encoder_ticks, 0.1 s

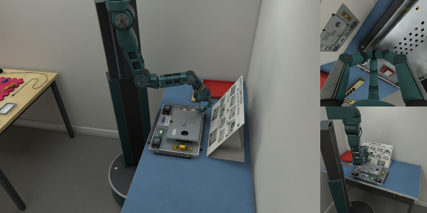R joints -75 4 90 -5 -54 -172, 188 378 74, -1 0 -100, -37 -93 0, 8, tips 0 -12 152, 10 6 152, -12 7 151. Torso joints 825. Base. Camera 1258 -176 1043, -76 21 -62, 30 95 -5
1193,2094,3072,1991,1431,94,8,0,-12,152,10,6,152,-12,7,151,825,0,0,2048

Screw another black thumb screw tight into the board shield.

1194,2091,3073,1992,1432,93,0,0,-5,148,5,3,149,-6,0,148,825,0,0,2048
